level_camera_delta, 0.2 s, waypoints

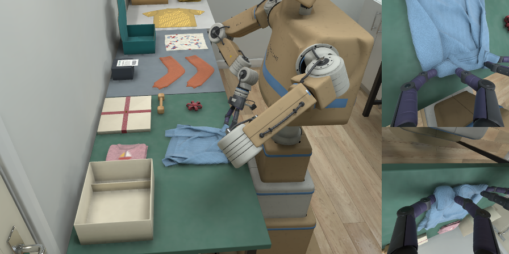R 146 861 1125, -36 82 -44, 19 -39 -90, 36, tips 0 -27 146, 0 26 147. L 145 863 981, -38 83 41, 16 -38 91, 37, tips 0 28 146, 0 -25 146. Base. Camera 1694, -1 60 80, 100 1 0

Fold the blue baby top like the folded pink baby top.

R500500500500500500510t500495500i500505499 L500500500500500500509t500503500i500494501 B500500500
